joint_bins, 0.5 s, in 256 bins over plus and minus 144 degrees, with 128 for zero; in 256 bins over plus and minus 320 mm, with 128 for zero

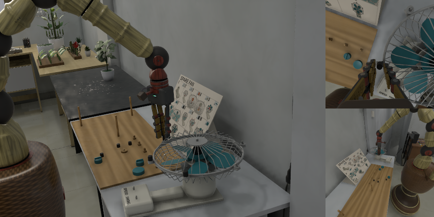R joints 11 12 31 90 1 47 -35, 587 -100 924, 1 1 -100, 40 -92 0, 21. Torso joints 169. Base. Camera 207 -1337 1476, 28 90 -33, 94 -32 -8

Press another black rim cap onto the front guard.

128 127 127 128 128 129 128 41 128 128 128 128
